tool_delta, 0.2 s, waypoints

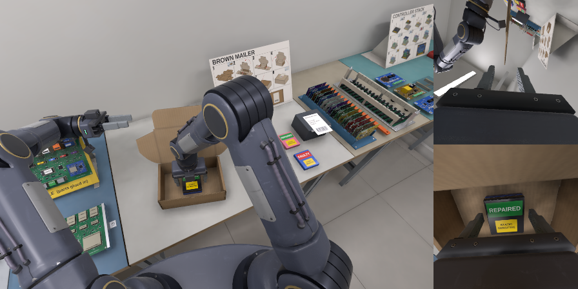R -95 712 378, -1 100 0, 99 1 16, 92. L -300 495 485, 99 0 16, -15 38 91, 44. Base. Head -10 52. Camera 1544, 0 79 61, 100 0 0

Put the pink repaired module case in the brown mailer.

R500500476 L500500500 B500500500 E499500
